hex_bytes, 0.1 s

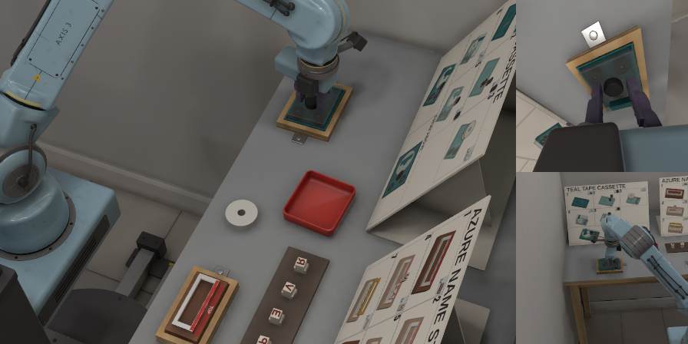R 45 1103 1022, 1 100 1, -81 0 59, 32. Camera 1146, -4 78 62, 100 6 0

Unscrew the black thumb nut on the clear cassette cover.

82E8057FE80A7FDADD8E0
